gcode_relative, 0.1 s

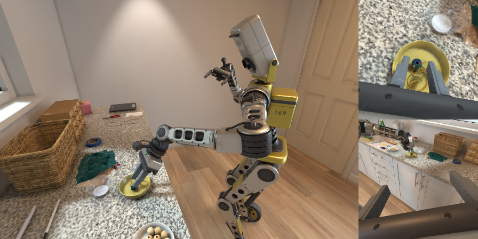R 320 -108 290, 18 95 -24, 95 -10 30, 110. L 387 616 48, 40 49 -77, 77 -63 0, 33. Camera 12 970 507, 43 -81 -41, -89 -46 -2

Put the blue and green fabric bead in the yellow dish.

T2 G91 G1 X-5.7 Y-7.1 Z18.3 A-0.1 B0.1 C-0.1 S68.4
